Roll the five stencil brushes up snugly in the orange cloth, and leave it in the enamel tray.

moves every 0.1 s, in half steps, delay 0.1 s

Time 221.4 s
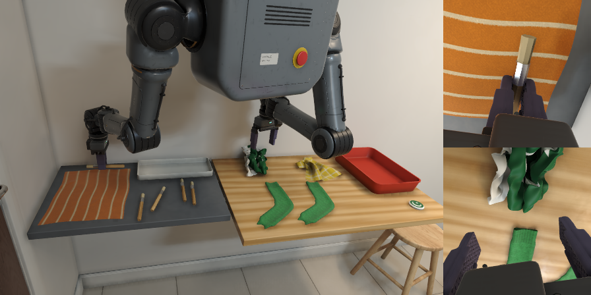C527 R553642532500600500584500554094e588595449 L383668508501600500483500598013e442593446

L464550502
L489546501502498501510
L502530501502500501504
L502514499
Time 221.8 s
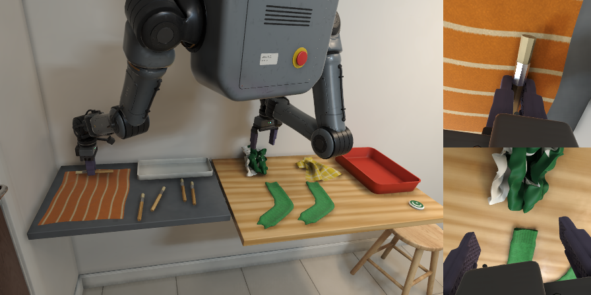C527 R553642532500600500584500554094e588595449 L376678509501600500480500598013e436589451

L500504500
hold
hold
hold
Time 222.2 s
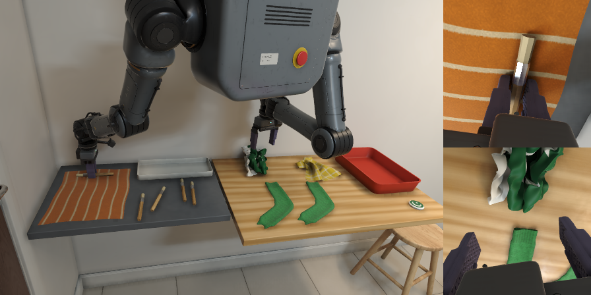C527 R553642532500600500584500554094e588595449 L377679509500600500480500598017e436589451

hold
hold
L500474500500504500500
L502448499500510500540
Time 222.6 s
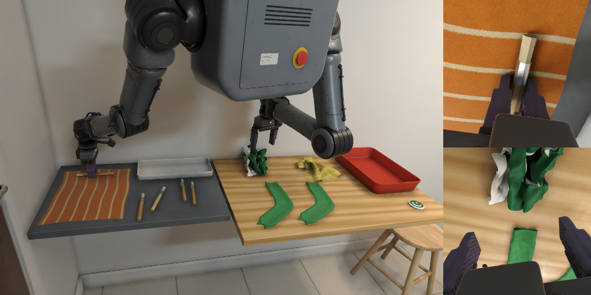C527 R553642532500600500584500554094e588595449 L377679509500600500480500598017e436589451

L512440489500522500540
L523444478500534500540
L538464464498538499540
L549484454498538499534
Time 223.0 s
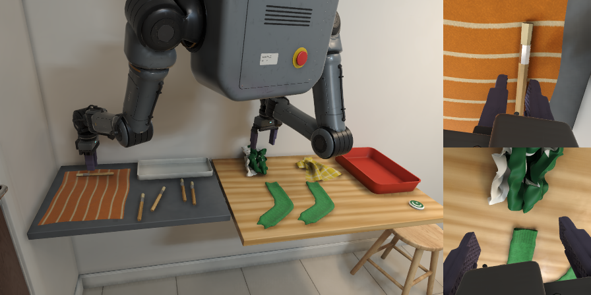C527 R553642532500600500584500554094e588595449 L379667507500600500496499600031e442594443

L553496449500538500500
L556500448501538498500
L554502447499538498500
L553502449500538500500
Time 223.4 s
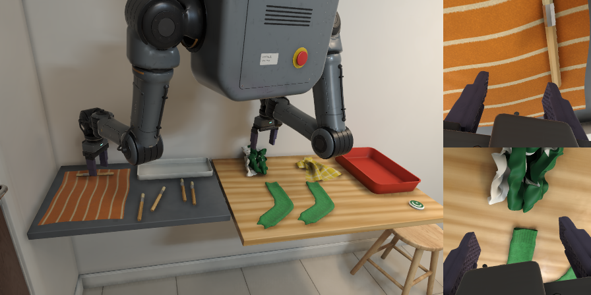C527 R553642532500600500584500554094e588595449 L390664496500600500524500597065e452600430

L553502451500538500500
L555502450500538500500
L553500451500538500500
L553500449498538499500
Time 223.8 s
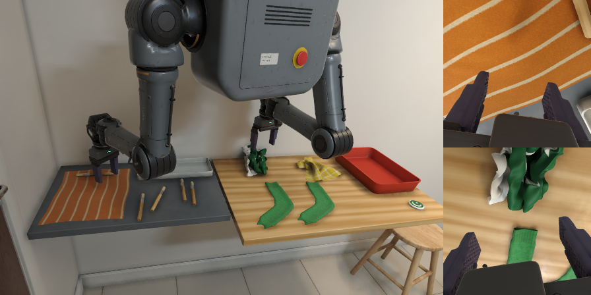C527 R553642532500600500584500554094e588595449 L404665484500600500555500584065e465603414

L553500449498538499500
L553500451500538500500
L553502451501536498500
L553502449501536498500
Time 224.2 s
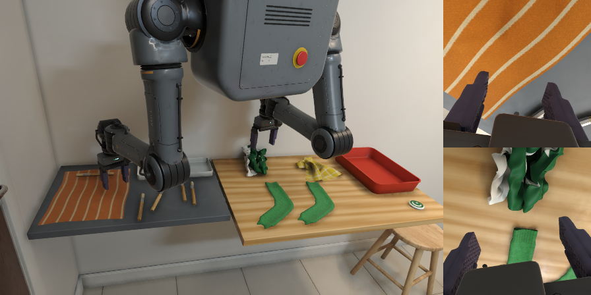C527 R553642532500600500584500554094e588595449 L414664474499600500574501567065e473602405

L553500449500538500500
L553500449500538500500
L553500451500538500500
L553502451498536499500
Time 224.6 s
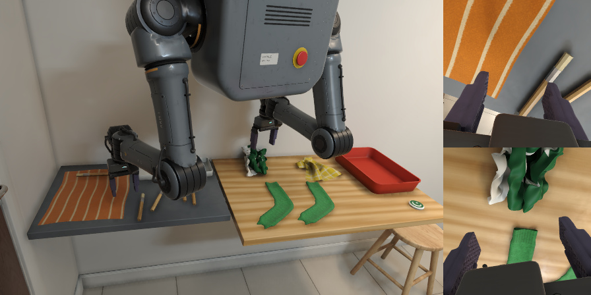C527 R553642532500600500584500554094e588595449 L426664463500600500590500543065e483598394

L550502453498536499500
L546500458501532498500
L529500473501520498500
L509500492500506500500
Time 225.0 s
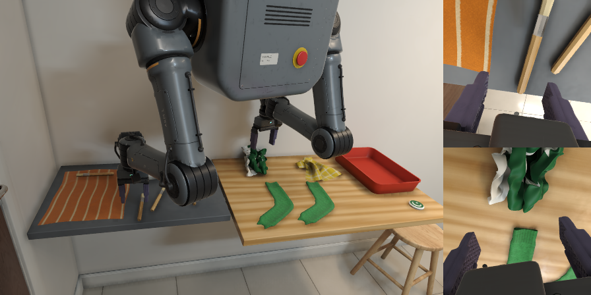C527 R553642532500600500584500554094e588595449 L438665452500600500599500515065e490592381

hold
hold
L500510519500500500461
L498520541
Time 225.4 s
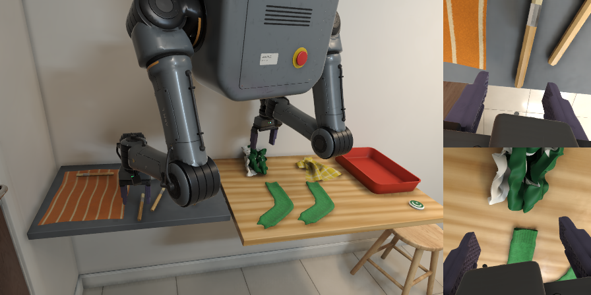C527 R553642532500600500584500554094e588595449 L438665452500600500599500514065e488593381

L496526560500498500500
L497532566
L498538556
L498540539
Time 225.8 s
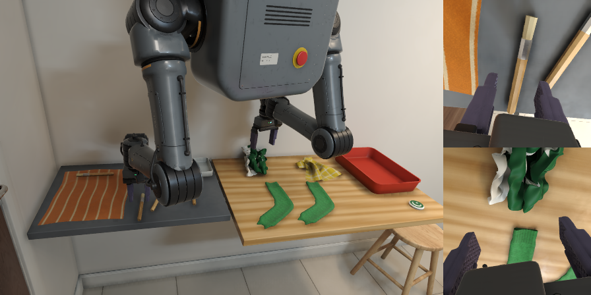C527 R553642532500600500584500554094e588595449 L437671465500600500599500515031e476598388

L500536521
L500530508500500500482e477506506
L500520500e484502499
L500510500e494500498
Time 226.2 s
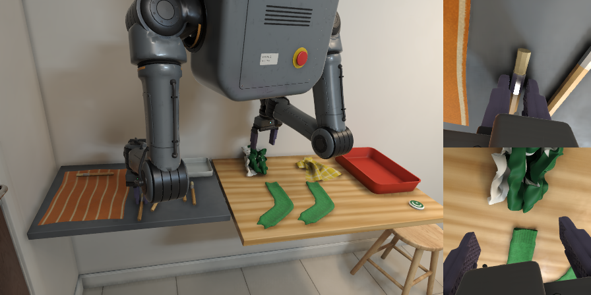C527 R553642532500600500584500554094e588595449 L437678469500600499599500515014e472599390

Le498500499
hold
hold
L500482500500496500500
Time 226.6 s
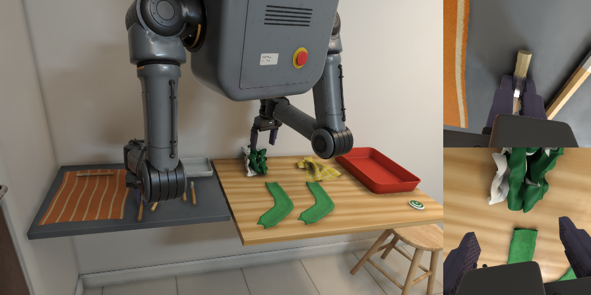C527 R553642532500600500584500554094e588595449 L437679469500600500599500515013e471599390

L496456501500490500500
L485444508500478500500
L471452514500468500500
L458470523500462500500
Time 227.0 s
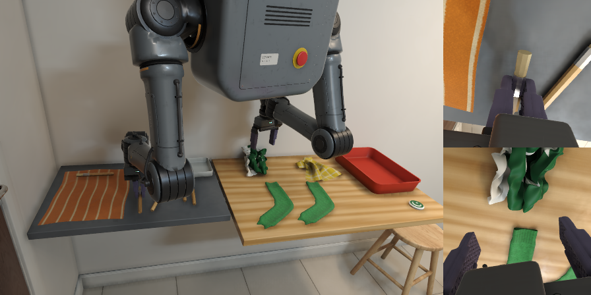C527 R553642532500600500584500554094e588595449 L435670470500600500596500527013e476599391

L448488526500462500500
L446498527500462500500
L443500529500462500500
L443500529499462502500
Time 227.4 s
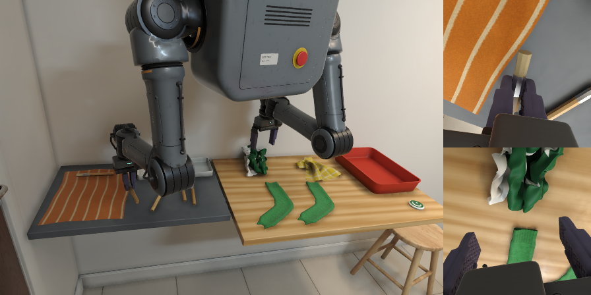C527 R553642532500600500584500554094e588595449 L422667476501600500582500557013e474602403

L443498529499462502500
L443498529500462500500
L445500529500462500500
L445500529500464500500
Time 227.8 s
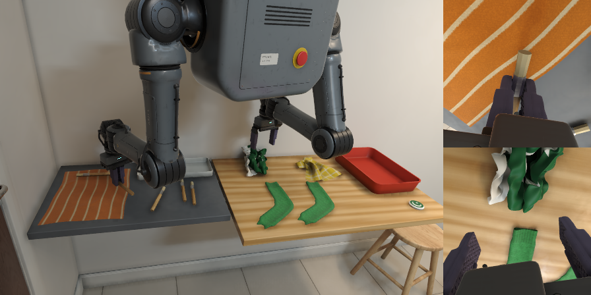C527 R553642532500600500584500554094e588595449 L410667483501600500562500578013e466603413

L444500527499464502500
L444500527499462502500
L446500527500462500500
L445498529502462501500
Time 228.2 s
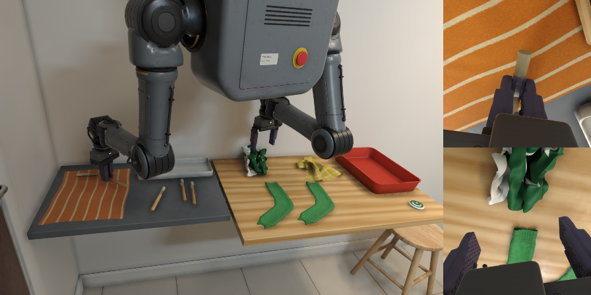C527 R553642532500600500584500554094e588595449 L399667488500600499541500591013e460602420

L444498531502462501500
L443500529500462500500
L443500529499464502500
L444500527499464502500
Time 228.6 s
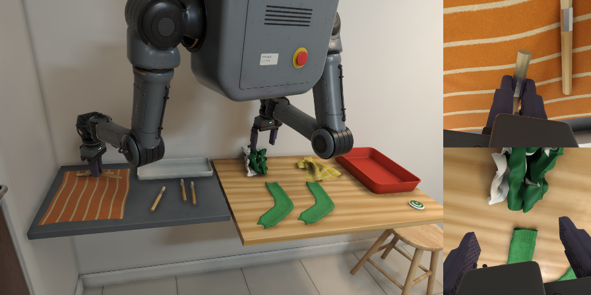C527 R553642532500600500584500554094e588595449 L387667495500600500513500599013e451600430

L446504525500462500500
L455522524500464500500
L467540519500470500500
L484548510500482500500
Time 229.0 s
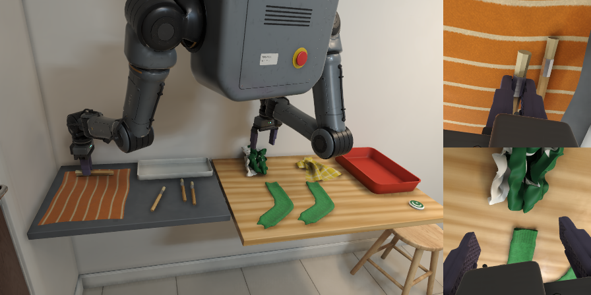C527 R553642532500600500584500554094e588595449 L376671500501600500486500599013e442595441

L495544503501494502510
L500530500501500502504
L501514498
L500504500500500500500
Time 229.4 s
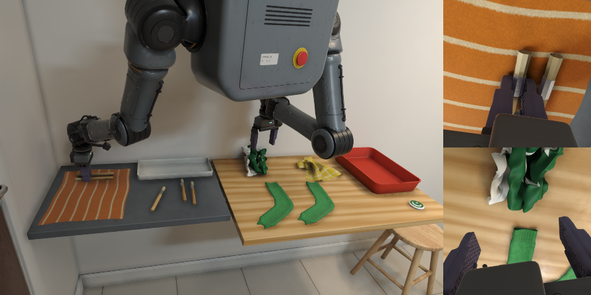C527 R553642532500600500584500554094e588595449 L374679501500600500480500598023e439592446

hold
L500500500
hold
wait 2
L500472500500502500500
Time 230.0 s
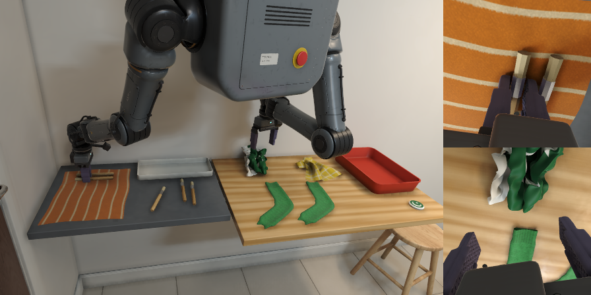C527 R553642532500600500584500554094e588595449 L374679501500600500480500598017e438592446

L504446499500506500540
L520438496500520500540
L542442492500532500540
L567464487498536499540
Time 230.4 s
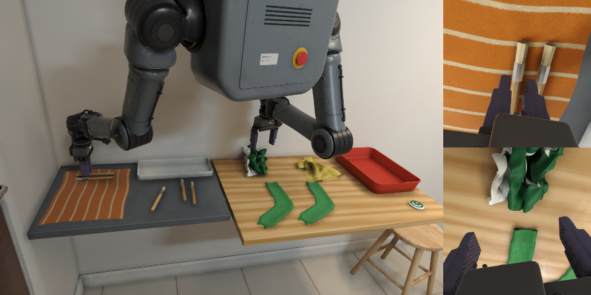C527 R553642532500600500584500554094e588595449 L376669500500600500487500599017e442595441

L582488483499538498535
L587498483501538498500
L587500483500538500500
L585502482500538500500
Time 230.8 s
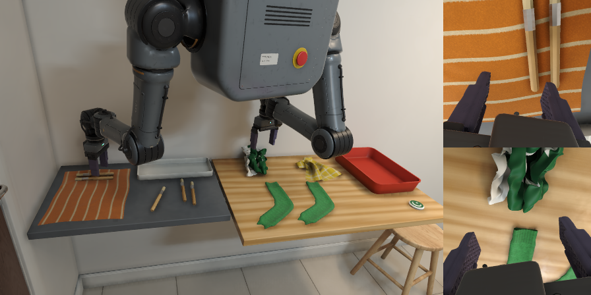C527 R553642532500600500584500554094e588595449 L395664497500600500519500598065e455601427

L585502482500538500500
L585500482498538499500
L585500482499536498500
L583500482501536498500
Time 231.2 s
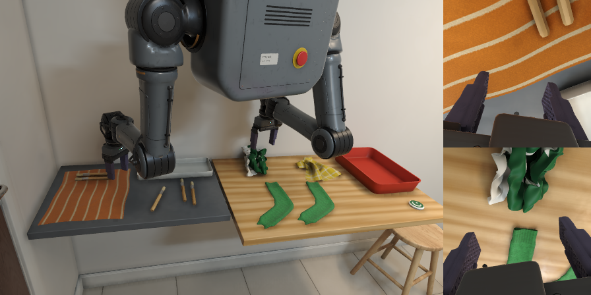C527 R553642532500600500584500554094e588595449 L413664493499600500546501589065e464603416

L585500482500538500500
L585502482500538500500
L583502482501536498500
L585500482501536498500
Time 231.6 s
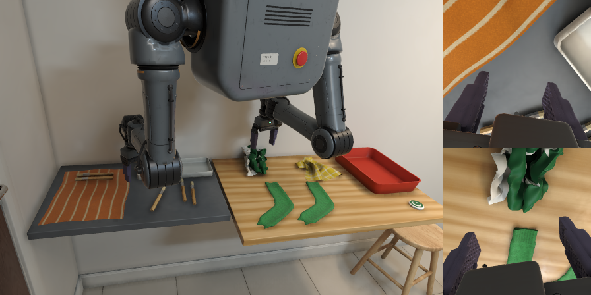C527 R553642532500600500584500554094e588595449 L430665489499600500567500574065e468602407

L585500482500536500500
L584500484500536500500
L584500484500538500500
L585500482498538499500
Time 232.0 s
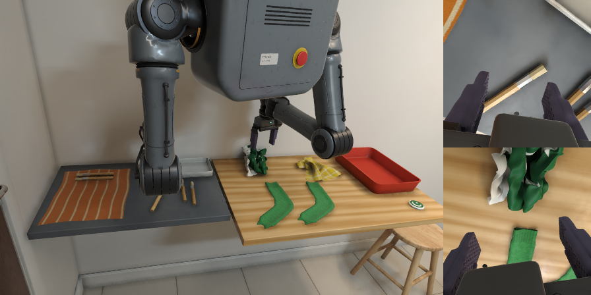C527 R553642532500600500584500554094e588595449 L451665485499600500587500550065e468601395

L583500482499536498500
L576500484501534498500
L567500485500530500500
L538502491500516500500
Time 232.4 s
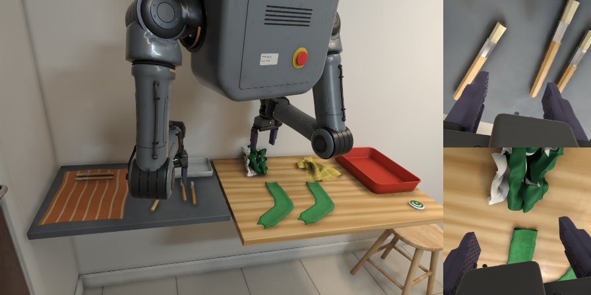C527 R553642532500600500584500554094e588595449 L467664482500600500596500528065e465600392

L513500498
L502500501501500498500
hold
hold
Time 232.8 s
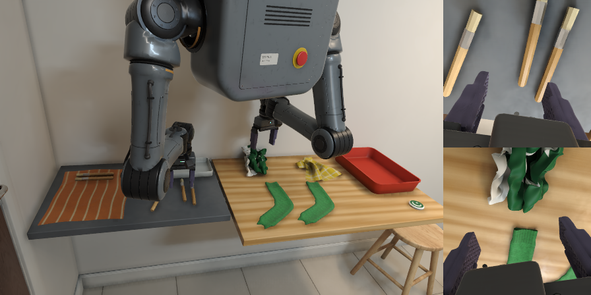C527 R553642532500600500584500554094e588595449 L472665480500600500598500520065e463599391

L499508523500500500461
L499518546
L499526565
L500530567
